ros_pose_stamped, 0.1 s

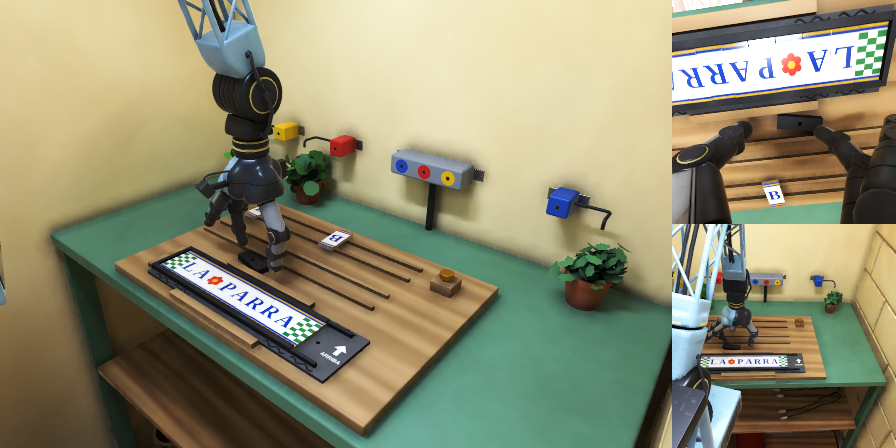R 543 24 894, 0 1 -100, -12 99 1, 84, tips 0 -55 176, 30 125 157, 0 52 178, -30 124 157. Camera 231 -704 1330, 49 75 -45, 84 -55 1
pose: {position: {x: 0.5433, y: 0.0244, z: 0.8938}, orientation: {x: 0.059, y: -0.998, z: -0.005, w: 0.002}}
gripper: {position: 0.0843}
thumb: {thumb_x: 0.0000, thumb_y: -0.0553, thumb_z: 0.1764}
index: {index_x: 0.0303, index_y: 0.1248, index_z: 0.1569}
middle: {middle_x: 0.0000, middle_y: 0.0522, middle_z: 0.1780}
ring: {ring_x: -0.0303, ring_y: 0.1245, ring_z: 0.1571}

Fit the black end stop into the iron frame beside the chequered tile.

pose: {position: {x: 0.5465, y: 0.0507, z: 0.8867}, orientation: {x: 0.046, y: -0.999, z: -0.002, w: -0.001}}
gripper: {position: 0.0841}
thumb: {thumb_x: 0.0000, thumb_y: -0.0549, thumb_z: 0.1763}
index: {index_x: 0.0303, index_y: 0.1251, index_z: 0.1571}
middle: {middle_x: 0.0000, middle_y: 0.0526, middle_z: 0.1786}
ring: {ring_x: -0.0303, ring_y: 0.1244, ring_z: 0.1572}
